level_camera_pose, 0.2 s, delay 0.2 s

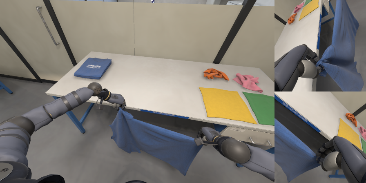R 330 591 227, 0 100 0, 20 0 98, 0, tips 15 46 121, 21 58 126, 4 56 125, -12 51 122, -28 53 109. L -112 588 421, 0 100 1, -97 0 -23, 0, tips 14 -45 123, 16 -59 126, 3 -56 126, -13 -49 122, -28 -51 110. Base. Head 12 45. Camera 1457, 0 71 71, 100 0 0
R582648307500600500520500598000t500500500i500500500m500500500r500500500l500500500 L472647355500600501403500477000t500500500i500500500m500500500r500500500l500500500 B500500500 E500500

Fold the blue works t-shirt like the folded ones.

Rt504523488i499481492m500492496r500501500 Lt505474486i503521492m501510495
